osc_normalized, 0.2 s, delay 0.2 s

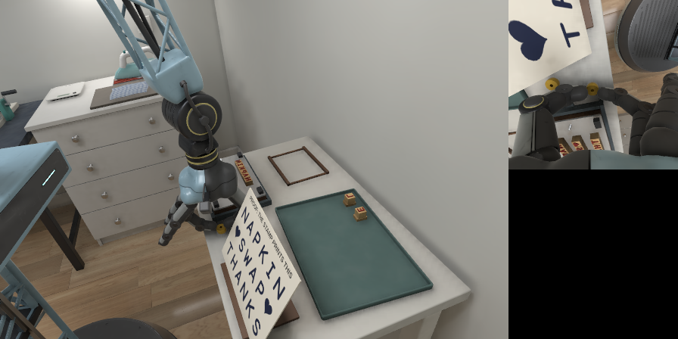R 496 105 14, 0 0 -100, -100 6 0, 14, tips 0 -21 158, 30 120 161, 0 17 159, -30 120 161. Base. Camera 583 -400 502, 1 82 -57, 99 -9 -12

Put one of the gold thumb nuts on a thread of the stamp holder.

[0.006, 0.098, 0.162, 0.000, -0.003, 0.056, 1.00, 0.000, 0.007, 0.000, 0.000, -0.028, 0.014, 0.000, -0.012, -0.005, 0.000, -0.020, 0.017, 0.000, 0.000, 0.000]
